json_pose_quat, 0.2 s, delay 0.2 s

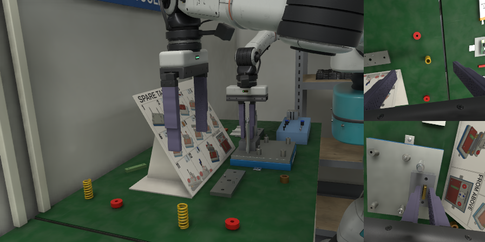R 392 -109 78, 1 -1 -100, 100 1 1, 17. L 401 360 204, 1 0 -100, 0 100 0, 128. Base. Camera 152 927 370, 41 -89 -22, -91 -41 -6
{"right": {"position": [0.392, -0.109, 0.078], "rotation": [0.004, 0.705, 0.709, 0.001], "gripper": 0.017}, "left": {"position": [0.401, 0.360, 0.204], "rotation": [0.003, 0.000, 1.000, -0.002], "gripper": 0.128}, "base": [0.000, 0.000, 0.000]}

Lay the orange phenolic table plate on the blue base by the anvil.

{"right": {"position": [0.392, -0.109, 0.096]}}
